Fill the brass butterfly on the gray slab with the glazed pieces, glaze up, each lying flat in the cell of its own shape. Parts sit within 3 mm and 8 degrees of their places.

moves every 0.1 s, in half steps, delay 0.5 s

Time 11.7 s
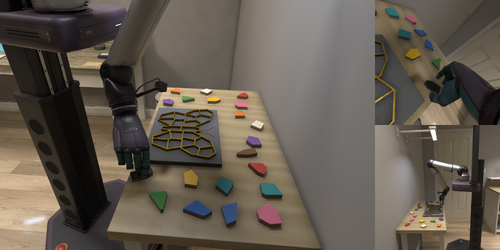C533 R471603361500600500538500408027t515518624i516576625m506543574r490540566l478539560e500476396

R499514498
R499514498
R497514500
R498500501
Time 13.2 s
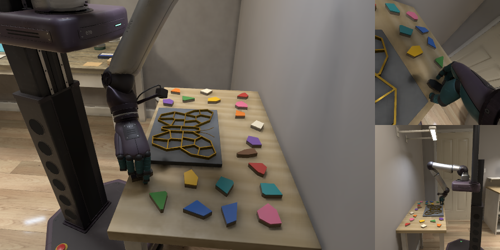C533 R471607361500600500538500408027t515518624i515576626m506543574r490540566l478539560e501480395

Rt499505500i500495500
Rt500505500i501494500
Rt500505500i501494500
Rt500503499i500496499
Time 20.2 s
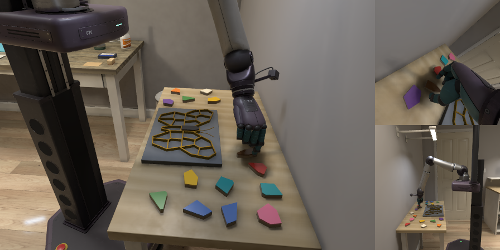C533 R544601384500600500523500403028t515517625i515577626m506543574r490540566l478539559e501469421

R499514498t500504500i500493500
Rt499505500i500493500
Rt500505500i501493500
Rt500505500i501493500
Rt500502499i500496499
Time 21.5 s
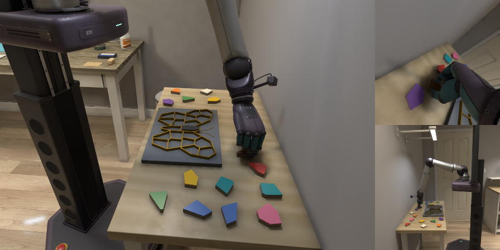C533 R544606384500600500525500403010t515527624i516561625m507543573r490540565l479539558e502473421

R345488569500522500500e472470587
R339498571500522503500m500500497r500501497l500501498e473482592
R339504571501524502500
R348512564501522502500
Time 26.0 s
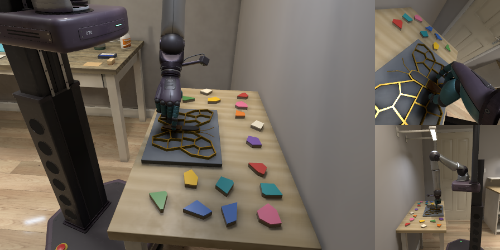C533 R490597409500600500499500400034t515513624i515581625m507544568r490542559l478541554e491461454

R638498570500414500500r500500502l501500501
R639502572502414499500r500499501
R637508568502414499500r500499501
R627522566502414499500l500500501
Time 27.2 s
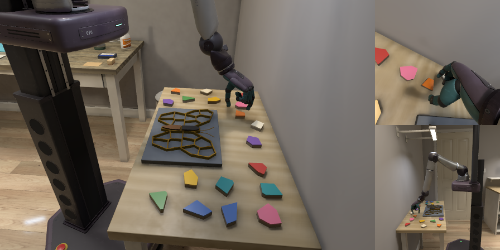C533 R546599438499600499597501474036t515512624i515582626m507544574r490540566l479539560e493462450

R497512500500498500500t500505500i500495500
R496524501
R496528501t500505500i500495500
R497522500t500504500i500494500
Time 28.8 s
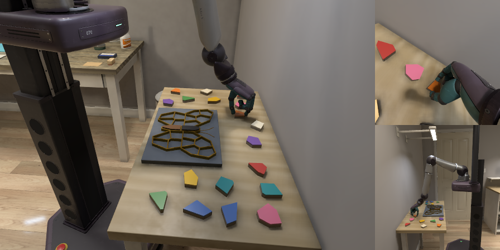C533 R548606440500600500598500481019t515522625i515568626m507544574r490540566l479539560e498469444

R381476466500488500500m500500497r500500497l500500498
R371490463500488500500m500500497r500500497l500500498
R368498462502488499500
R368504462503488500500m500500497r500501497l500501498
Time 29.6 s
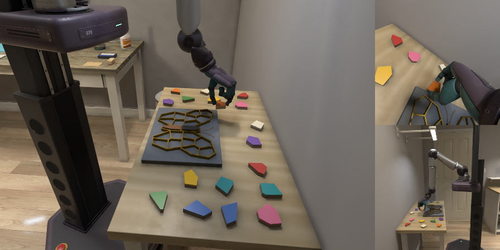C533 R524593432500600499599500490018t515522624i515566625m507544566r490540559l479540554e494454433

R472512493500496500500
hold
Rr499502499
hold
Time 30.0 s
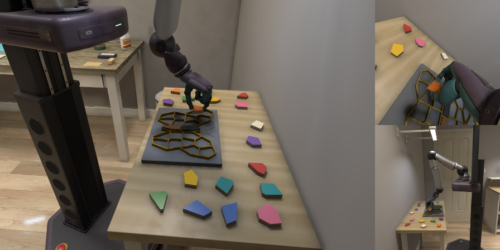C533 R506596427500600500600500496018t515522624i515566625m507544563r490541557l478541552e497459426

R499500498
hold
R500502500
R500504500
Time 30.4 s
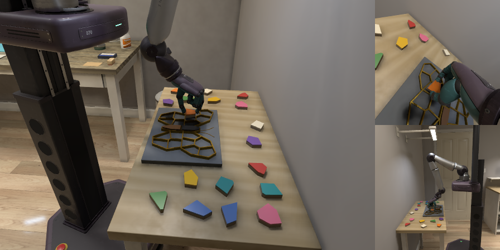C533 R503597426500600500600500498018t515522624i515566625m507545562r490542556l478541551e499462425

R500508500
R500510500
R500510500
R497510500
R497510500
R497510500
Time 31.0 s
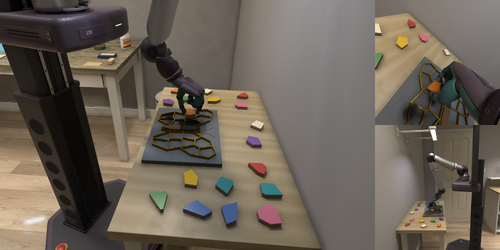C533 R503598426500600500600500498018t515522624i515566625m507545562r490543556l478542551e499463425

R499508498
hold
hold
hold
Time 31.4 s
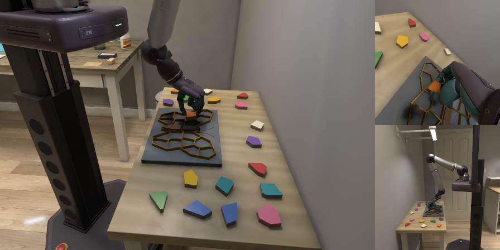C533 R503600426500600500600500498018t515522624i515566625m507545562r490543556l478542551e500464425

R497498500t501506499i501494499
Rt500502500i500498500
R497496500t500499500i500501500
R497494500t500497500i500503500
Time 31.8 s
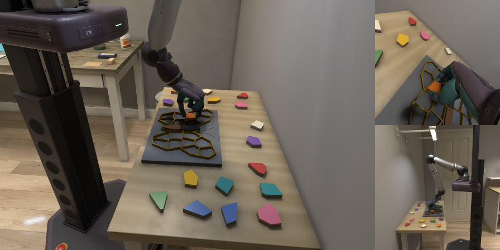C533 R503601426500600500600500498019t515522624i515566625m507545562r490543556l478542551e500466425

R497486500t500495500i500505500
R496476501500498500500t500486500i500517500m500499505r500498504l500499502
R489466513500486500500t500491500i500514500m500498507r500499504l501498505
R480460527500470500500m499499508r500498507l500499504
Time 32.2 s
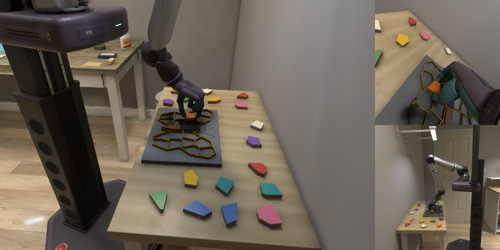C533 R503601426500600500600500498020t516521624i515567626m507545562r490543556l478542551e500466425

R465464550500452500500m499500506
R452474573500438500500m500500505r500500504l500500502
R439486589500428500500m500500503r500500502
R433494598500426500500m500500502r500500502
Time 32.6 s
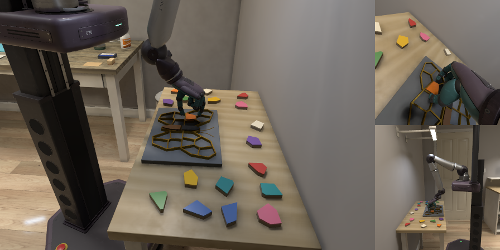C533 R503598427500600500600500500037t515510624i515581626m507544566r490541559l478540553e499463425

R431500602503424500500r500500502l500500502
R430508601503426500500r500500502
R436522592503426500500e499530563
R443536581500430500500l501500501e502540563
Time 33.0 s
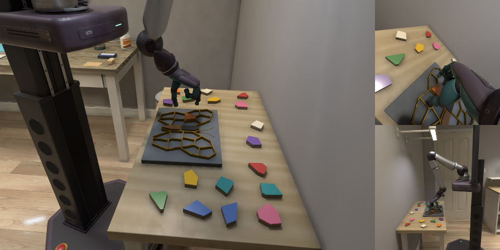C533 R497594435500600499597500526039t515510624i515583626m506543573r490541564l478540556e497459427

R459540560500446500500e504542549
R473536537500464500500l501499501
R485524516
R494512505503492500500
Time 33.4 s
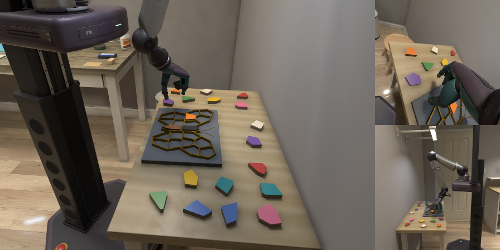C533 R486594451500600500577500563039t515510624i515583626m506544574r490541566l478540559e496460436

hold
hold
R499498498500500500500
hold
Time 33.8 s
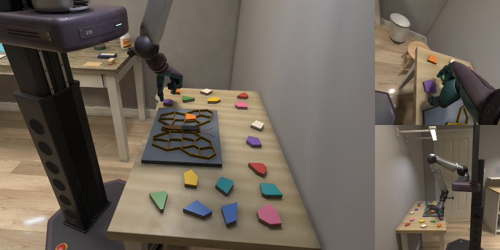C533 R480601461500600499555501584039t515510624i515583626m506544574r490541566l479539560e497467445

hold
R498512501500496500500t499505500i500495500
R498524501500494500500
R498528501t500505500
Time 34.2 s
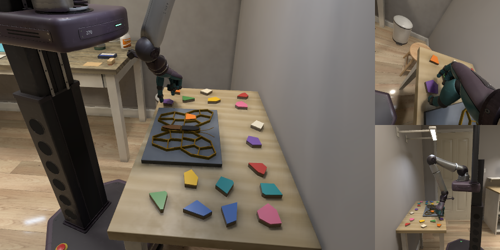C533 R480601461500600500554500584039t515510624i515583626m506544574r490541566l479539560e497468445

R497524500t500504500i500495500
Rt500504500i500494500
hold
Rt500504500i500494500
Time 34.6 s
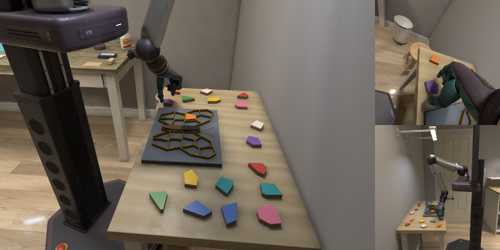C533 R480602462500600500553500585035t515512624i515581626m506544574r490541566l479539560e497468445

Rt500504500i500494500
Rt500504500i500494500
R499496498t501500500i500498499
R499484498t501504499i501494498m500500499r500500499l500500499
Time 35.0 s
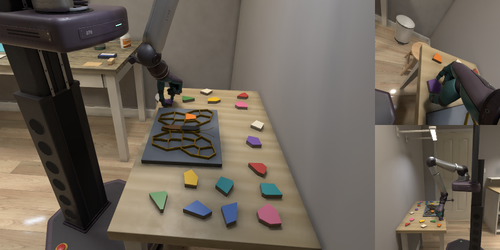C533 R480606462500600500551500586026t515518624i515574626m506543574r490541566l479539560e499473445

R500466497t501507499i501492498m500500497r500500497l501500497
R515444487t500508499
R534430472t500508499m500500497r500500497l501500497
R568438448500502500500t500508499i501493499m500500497r500500497l500500497
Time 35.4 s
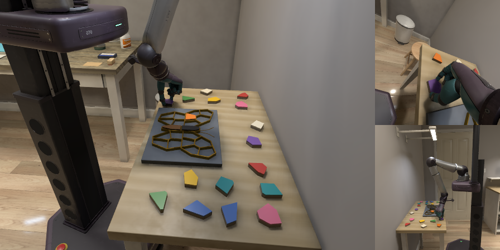C533 R480606462500600500551500586023t515520624i515571626m506543574r490541566l479539560e499473445

R597456426500504500500t500508499i501492499m500500497e486432413
R619478408500506500500m500500497r500500497l500501498e495458405
R628494401m500500497r500500497l501501498
R624508405500504500500m500500497l501501498
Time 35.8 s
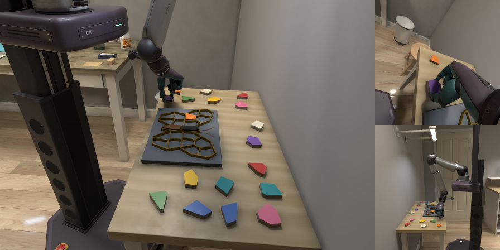C533 R482599460500600500551500586022t515520624i515569625m506544571r490540563l479539557e497464442

R611518414499504498500t501509499m500500497r500501497l500501498
R577520436499504498500
R548518460m500501498
R520512480
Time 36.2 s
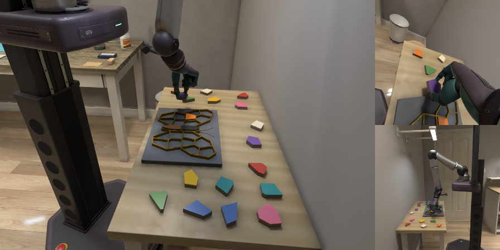C533 R500594448500600500553500585022t515520624i515569626m506544567r490540560l479540554e495455427

Rr500501499l500501499
hold
hold
Rm500500499r499501499
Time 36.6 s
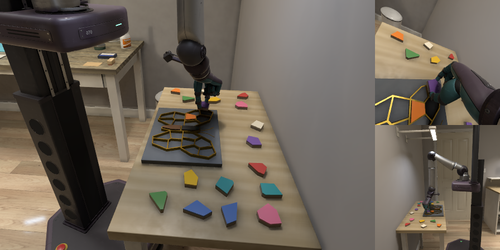C533 R514596437500600500555500584021t515520624i515569626m506544564r490541557l479541552e497457418

hold
R498500501
R500504500500502500500
R500506500
R499508498
R497510500
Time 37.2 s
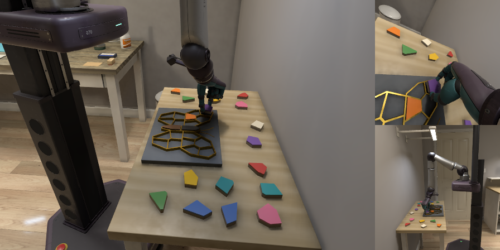C533 R516598435500600500555500583022t515520624i515569626m506545563r490543556l478542551e497459417

R497510500
R497510500
R499508498
R499508498
hold
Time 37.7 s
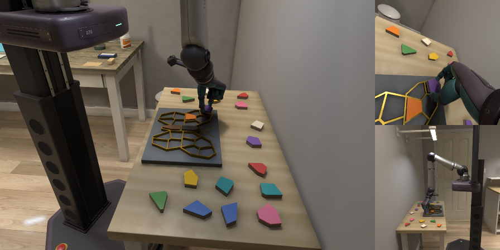C533 R517599435500600500556500583022t515520624i515569626m506545562r490543556l478542551e498460417

hold
hold
hold
Rt499504499i500496499
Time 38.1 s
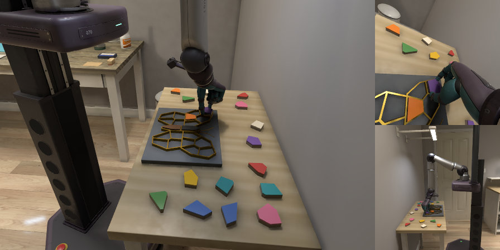C533 R517601435500600500556500583022t516520625i515569626m506545562r490543556l478542551e499462417

R498496501t499500500i500500501
Rt500498500i500502500
R497492500t500496500i500504500
R497486500t500490500i500513499m500499503r500499502l500499501
R496476501t500493500i500511500m500499506r501497503l501497503
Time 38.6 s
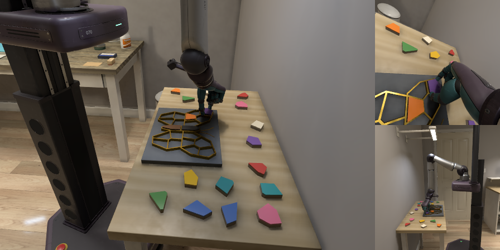C533 R517601435500600500556500583022t516520625i515569626m506545562r490543556l478542551e499462417

R488466514500498500500t500497500i500507500r500498506l500499504
R479460533500494500500i500501500m500500506r500499504l500499503
R463464564500490500500m500500506r500500503l500501504
R449474589500486500500m500500505r500500502l501499504e486474562
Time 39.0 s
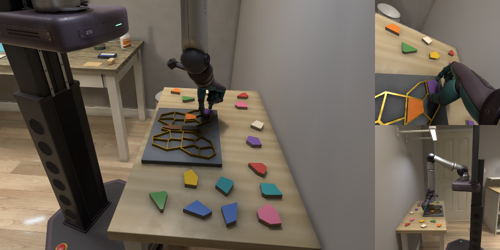C533 R517600435500600500556500583030t515515625i515575626m506544563r490542556l478542551e499461417

R437486610500484500500r500500502l501499504e488484578
R431492620500484500500r500500502e488492588
R429496624500484500500m500500501r500500502e484498593
R429498624500484500500r500500502e480500599
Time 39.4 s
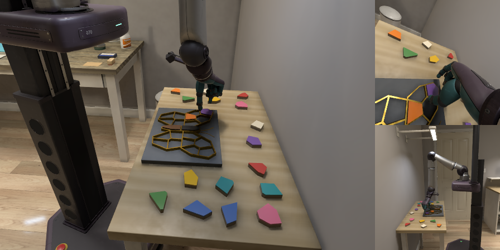C533 R515596439500600500554500584036t515512625i515581626m506543570r490540561l478540555e497457418

R429504624500484500500e478506603
R428510622500484500500e476512602
R432524614500484500500e479526600
R442536600500484500500e482538590
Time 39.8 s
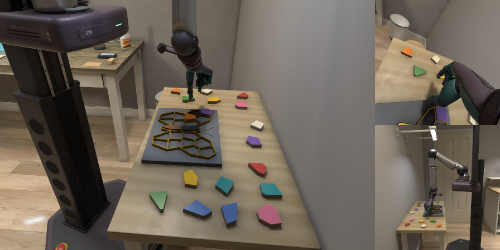C533 R504593459500600500546500589036t515512625i515581626m506543574r490540564l479539559e494454433

R459538572
R473536544502492499500
R487522522
hold
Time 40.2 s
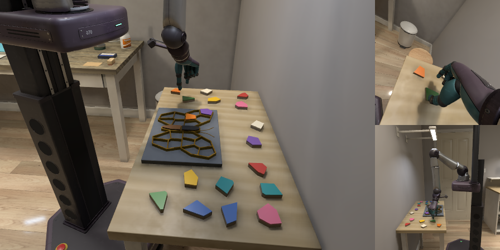C533 R493595479500600499538501593036t515512625i515581626m506543574r490540566l479539559e490456450

hold
R497500500500500500500
hold
hold
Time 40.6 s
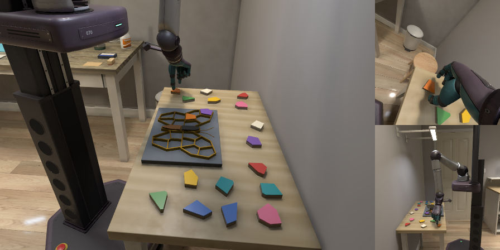C533 R487600488500600500533500594036t515512625i515581626m506543574r490540566l479539559e489460458

R499512498t500505500i500495500
R499524498
R499528498i500495500
R499524498t500504500i500494500
Rt500504500i500494500
Rt500504500i500494500
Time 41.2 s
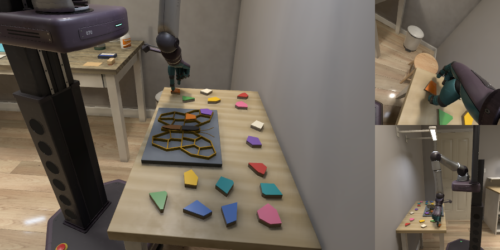C533 R487601489500600500532500595035t515512625i515581626m506543574r490540566l479539559e489463459

Rt500504500i500494500
Rt499504500i500494500
Rt499505500i500493500
R496496498t500501500i500497500
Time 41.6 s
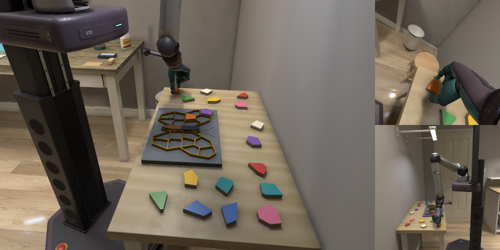C533 R487605489500600500532500595028t516517625i515575626m506543574r490540566l479539559e490466460

R496482498t501505499i501494498m500500499
R498466494500502500500t501510498i501490497m500500497r500500497l500500498
R502444479500512500500l501500497
R504430455500524500500t500511498i501490498m500500497r500500497
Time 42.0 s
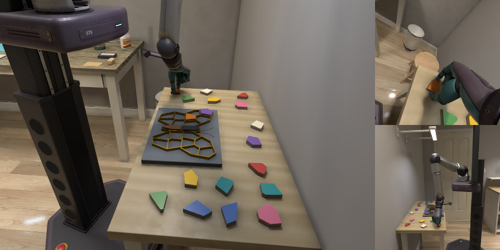C533 R487606489500600500532500595019t515522625i515568626m506543574r490540566l479539559e490467460

R509438414500540500500m500500497r500500497l501501497
R513456379500550500500m500500497
R517476351500556500500t501510498m500500497r500500497l500500498e521490437
R519490340500558500500m500500497r500501497l500500498
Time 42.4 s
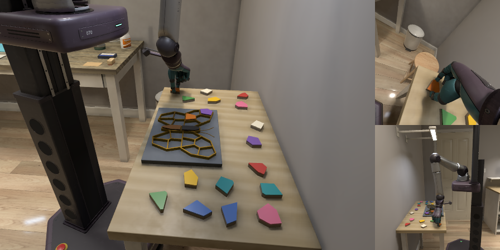C533 R487603488500600500533500594018t515522625i515566626m506544573r490540564l479539558e489463459

R520496334500560500500
R519500333500560500500m500500497r500501498l500501498
R518498331500560500500
R516498332500560500500m500500497r500501498l500501498
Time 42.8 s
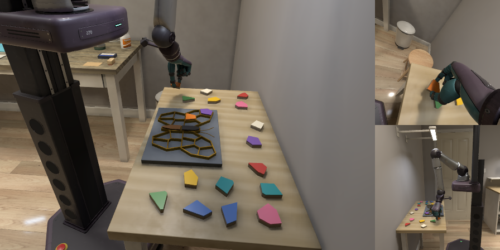C533 R489594474500600500553500585018t515522625i515566626m507544569r490540561l479540555e490455450

R516498332499560498500e516510399
R519500333499560498500
R519502333498558501500m500501499r499502499l500501499
R520506334500558500500
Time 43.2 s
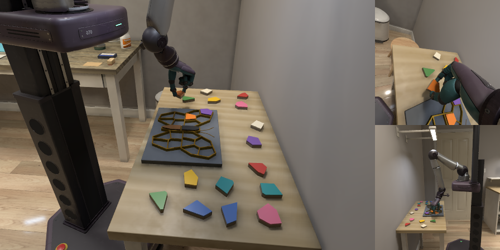C533 R493593448500600500578500563018t515522625i515566626m507544566r490541558l479540553e496458435

R515512345500558500500
R512518365499556498500
R508520402497544500500
R505518439497530500500
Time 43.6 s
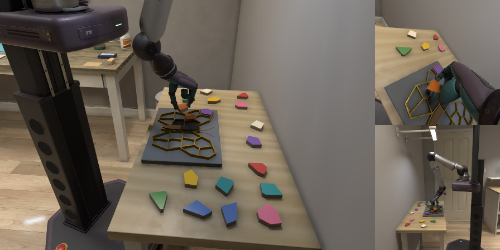C533 R497593420500600500594500533018t515522625i515566626m507544563r490542556l478541551e498459417

R502512469
hold
R498502497500502500500
hold
